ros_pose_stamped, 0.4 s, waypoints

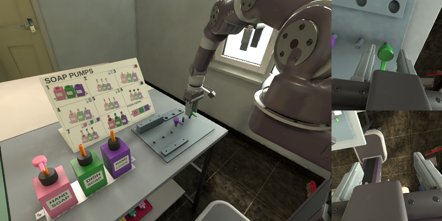R 349 -276 361, 0 0 -100, 0 -100 0, 94. L 455 -65 42, 0 0 -100, -2 -100 0, 42. Base. Camera 35 536 519, 59 -59 -55, -68 -73 5
right_pose: {position: {x: 0.3489, y: -0.2764, z: 0.3613}, orientation: {x: 1.000, y: 0.000, z: -0.001, w: 0.002}}
right_gripper: {position: 0.0940}
left_pose: {position: {x: 0.4551, y: -0.0647, z: 0.0421}, orientation: {x: -1.000, y: 0.008, z: -0.001, w: 0.002}}
left_gripper: {position: 0.0416}
base: {forward: 0.0000, left: 0.0000, turn_left: 0.000}

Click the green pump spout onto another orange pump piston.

right_pose: {position: {x: 0.3486, y: -0.2761, z: 0.3615}, orientation: {x: 1.000, y: 0.000, z: -0.001, w: 0.001}}
left_pose: {position: {x: 0.4551, y: -0.0650, z: 0.0420}, orientation: {x: -1.000, y: 0.000, z: 0.000, w: 0.002}}
left_gripper: {position: 0.0016}
base: {forward: -0.0002, left: 0.0000, turn_left: 0.000}
